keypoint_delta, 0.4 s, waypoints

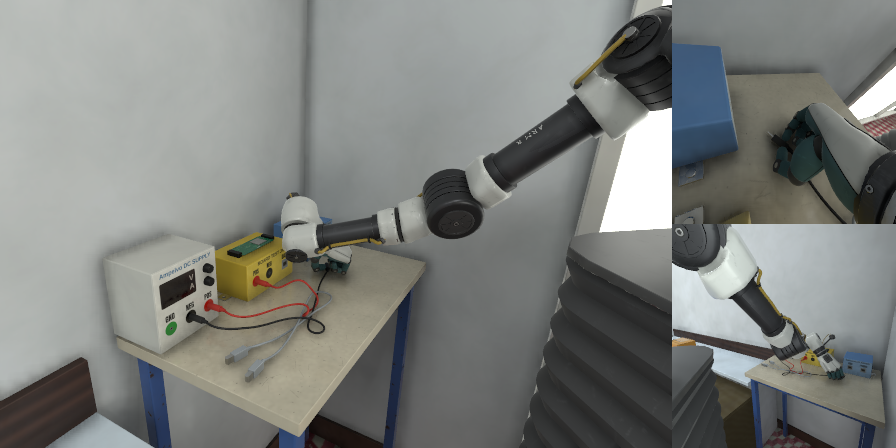R -1 444 916, -14 93 33, 92 0 39, 3, tips 17 32 107, 19 57 109, 6 43 74, -10 40 66, -22 39 60. Camera 442, 1 33 94, 100 -4 0

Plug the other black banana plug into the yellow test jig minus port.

R500500500504500502495500498t503518490i503485489m500500497r500500497l501500497
